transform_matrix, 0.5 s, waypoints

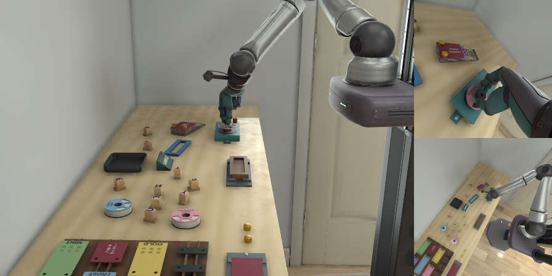R 423 -275 63, 0 0 -100, 18 -98 0, 17, tips 16 30 124, 24 61 125, 6 63 125, -10 42 56, -22 42 51. Base. Camera 580 1262 516, -5 -95 -32, -100 6 -1
matrix: 0.983 0.182 -0.001 0.423 0.182 -0.983 0.002 -0.275 -0.001 -0.002 -1.000 0.063; gripper: 0.017; thumb: 0.016 0.030 0.124; index: 0.024 0.061 0.125; middle: 0.006 0.063 0.125; ring: -0.010 0.042 0.056; little: -0.022 0.042 0.051
base: 0.000 0.000 0.000

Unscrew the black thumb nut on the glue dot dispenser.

matrix: 0.103 0.995 -0.003 0.422 0.995 -0.103 -0.003 -0.273 -0.003 -0.003 -1.000 0.064; gripper: 0.003; thumb: 0.017 0.055 0.114; index: 0.022 0.049 0.120; middle: 0.006 0.051 0.120; little: -0.021 0.042 0.050
base: -0.001 0.000 0.000
